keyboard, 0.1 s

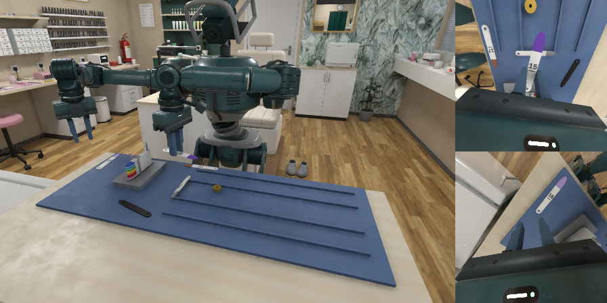R -466 315 774, 1 100 0, 80 -1 60, 30. L -147 314 673, 1 100 0, -48 0 -88, 17. Base. Camera 442, 0 43 90, 100 0 0

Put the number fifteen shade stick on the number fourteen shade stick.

L> a19 r1 w10 e11 x17
